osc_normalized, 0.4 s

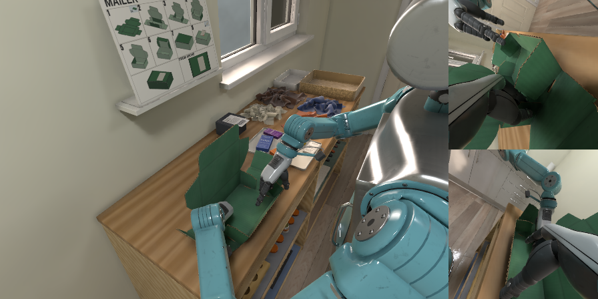R 357 -35 103, -1 -1 -100, 38 92 -1, 72, tips 15 -12 123, 15 106 124, 6 43 74. L 482 112 35, 47 -1 -88, 1 100 -1, 0, tips 15 -39 124, 22 -51 125, 4 -52 125. Base. Camera 130 499 686, 49 -65 -58, -82 -57 -6

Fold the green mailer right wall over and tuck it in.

[-0.178, -0.003, -0.254, 0.003, 0.001, -0.007, -0.48, 0.000, 0.000, 0.000, 0.000, 0.000, 0.000, 0.000, 0.000, 0.000, 0.000, 0.000, 0.000, 0.000, 0.000, 0.000, 1.00, 0.000, 0.000, 0.000, 0.000, 0.000, 0.000, 0.000, 0.000, 0.000, 0.000, 0.000, 0.000]
